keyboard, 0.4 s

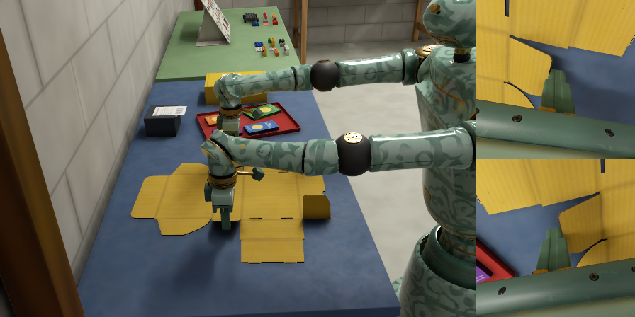R -49 724 1327, 0 100 1, -5 1 -100, 0. L -64 724 946, 0 100 -1, -4 -1 -100, 0. Base. Camera 768, -2 50 87, 100 5 0

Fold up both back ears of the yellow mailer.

R> a1 r26 s36 L> d3 r27 w41
